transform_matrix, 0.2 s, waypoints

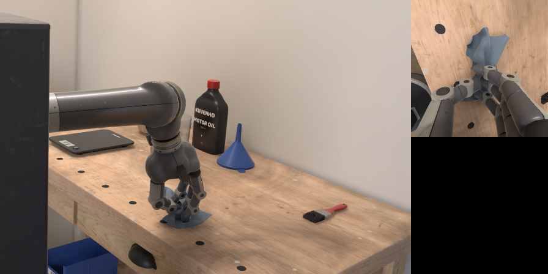R 258 -625 909, 13 -38 -92, -27 -90 34, 0, tips 0 -12 174, 30 -4 175, 0 10 181, -30 -2 176. Camera -572 110 1397, 69 -66 -28, -67 -74 9
matrix: 0.955 -0.268 0.126 0.258 -0.203 -0.902 -0.382 -0.625 0.216 0.339 -0.916 0.909; gripper: 0.000; thumb: 0.000 -0.012 0.174; index: 0.030 -0.004 0.175; middle: 0.000 0.010 0.181; ring: -0.030 -0.002 0.176

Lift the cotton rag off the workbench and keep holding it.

matrix: 0.947 -0.300 0.112 0.238 -0.237 -0.892 -0.384 -0.626 0.215 0.338 -0.916 0.913; thumb: 0.000 -0.004 0.171; middle: 0.000 -0.004 0.175
